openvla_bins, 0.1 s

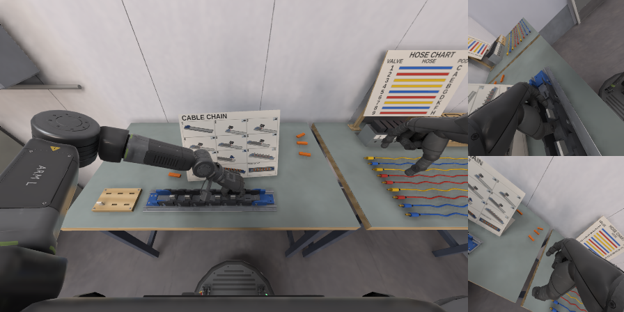R 402 1 387, 0 67 74, 0 -74 67, 50, tips 15 3 124, 15 91 125, 7 44 74, -10 40 66, -22 39 59. L -2 162 643, -3 65 76, -100 0 -3, 21, tips 15 -22 124, 15 -72 126, 6 -43 73, -10 -40 63, -22 -39 58. Base. Head 0 48. Camera 625, 0 -67 -74

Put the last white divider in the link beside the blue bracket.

128 128 128 128 128 128 132 128 128 128 128 128 128 128 128 128 128 128 128 128 128 128 128 127 127 128 128 128 55 128 128 128 128 128 128 128 128 128 128 128 128 128 128 128 128 128 128 128 128
